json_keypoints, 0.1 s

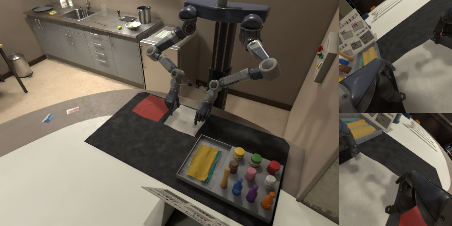R 483 -94 49, 0 12 -99, 100 -2 0, 51, tips 15 1 125, 15 91 125, 7 43 74, -10 40 66, -21 39 60. L 489 88 49, -1 -12 -99, -100 5 1, 50, tips 15 -2 125, 16 -91 126, 6 -43 75, -10 -40 66, -22 -39 59. Base. Camera 1401 453 989, -62 -40 -67, -51 86 -4
{"right": {"points": [483.0, -107.7, 168.0, 447.7, -93.1, 48.9, 518.4, -94.3, 48.8], "thumb": [15.1, 1.5, 124.7], "index": [15.2, 91.2, 125.3], "middle": [6.7, 43.1, 73.8], "ring": [-10.0, 40.4, 66.0], "little": [-21.5, 38.7, 59.6]}, "left": {"points": [490.2, 102.6, 168.1, 453.4, 90.0, 49.3, 523.7, 86.4, 48.8], "thumb": [15.3, -2.1, 124.6], "index": [15.6, -91.5, 125.7], "middle": [6.0, -43.4, 74.6], "ring": [-9.8, -39.8, 66.1], "little": [-21.6, -39.1, 59.2]}, "base": [0.0, 0.0, 0.000]}

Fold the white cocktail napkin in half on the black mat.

{"right": {"points": [483.5, -106.8, 156.7, 447.7, -91.7, 37.8, 518.2, -92.9, 37.4], "thumb": [15.1, 1.6, 124.8], "index": [15.2, 91.4, 125.3], "middle": [6.7, 43.1, 73.9], "ring": [-10.0, 39.7, 65.8], "little": [-21.2, 38.6, 59.7]}, "left": {"points": [489.9, 102.8, 157.4, 453.3, 90.0, 38.5, 523.4, 86.5, 38.0], "thumb": [15.3, -2.2, 124.6], "index": [15.7, -91.7, 125.7], "middle": [5.7, -43.4, 74.0], "ring": [-9.9, -39.7, 66.1], "little": [-21.1, -39.4, 58.7]}, "base": [-0.1, 0.0, 0.000]}
